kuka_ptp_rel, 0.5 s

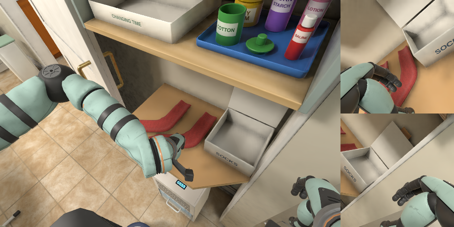R joints 28 126 -19 135 104 -52 66, 376 -339 1133, 0 0 -100, 100 -1 0, 39, tips 13 15 104, 18 65 106, 3 67 105. L joints 96 20 -87 103 91 -111 152, 427 -62 986, 0 0 -100, -98 -18 0, 40, tips 13 -14 104, 18 -67 105, 4 -67 105. Torso joints 295. Base. Camera 217 -206 1511, 50 37 -78, 49 -86 -9

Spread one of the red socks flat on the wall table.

R: PTP_REL {A1 0.13, A2 0.12, A3 -0.01, A4 0.01, A5 0.19, A6 0.01, A7 -0.08}
R: GRIP(37.8)
R: SET_thumb({thumb_x -0.4, thumb_y -6.5, thumb_z 1.0})
R: SET_index({index_x 0.0, index_y 3.9, index_z 0.5})
R: SET_middle({middle_x 0.0, middle_y -1.7, middle_z 0.0})
L: PTP_REL {A1 -2.24, A2 -4.11, A3 -1.00, A4 -4.12, A5 -1.91, A6 -0.20, A7 1.48}
L: GRIP(43.8)
L: SET_thumb({thumb_x 0.0, thumb_y 3.2, thumb_z -0.3})
L: SET_index({index_x 0.0, index_y -1.5, index_z 0.2})
L: SET_middle({middle_x 0.0, middle_y -0.4, middle_z 1.0})
